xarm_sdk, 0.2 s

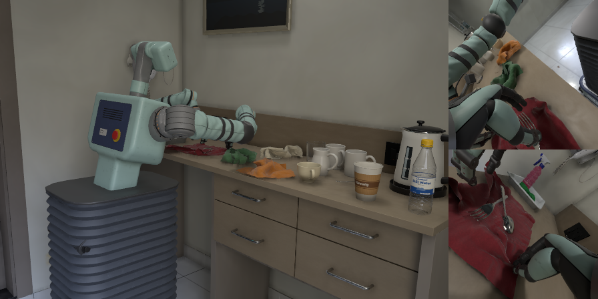R 625 40 859, 0 3 -100, 14 99 3, 0, tips 13 34 104, 18 41 105, 4 37 105. L 470 94 910, -2 14 -99, -13 98 15, 46, tips 13 -10 105, 18 -69 105, 3 -69 105. Base. Camera -797 -1386 1259, 68 70 -20, 72 -70 2
right.set_servo_cartesian([624.6, 40.0, 858.6, 178.3, -0.1, 172.1])
right.set_gripper_position(0)
right.move_thumb(13.4, 34.3, 103.9)
right.move_index(18.2, 41.4, 105.3)
right.move_middle(3.7, 36.9, 104.7)
left.set_servo_cartesian([470.1, 93.7, 910.3, 171.7, -0.1, -172.6])
left.set_gripper_position(490)
left.move_thumb(12.7, -9.8, 104.6)
left.move_index(17.6, -68.9, 105.2)
left.move_middle(3.4, -68.8, 104.9)
base.move(0.0, 0.0, 0.0)

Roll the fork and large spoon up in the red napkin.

right.set_servo_cartesian([624.7, 39.9, 858.6, 178.4, -0.1, 172.1])
right.move_thumb(15.9, 59.1, 90.9)
right.move_index(16.0, 23.2, 95.8)
right.move_middle(4.4, 29.1, 99.6)
left.set_servo_cartesian([471.2, 89.6, 905.8, 171.5, -0.2, -176.7])
left.set_gripper_position(447)
left.move_thumb(12.7, -12.7, 104.6)
left.move_index(17.6, -67.1, 105.2)
left.move_middle(3.4, -68.0, 104.9)
base.move(-0.1, 0.0, 0.0)
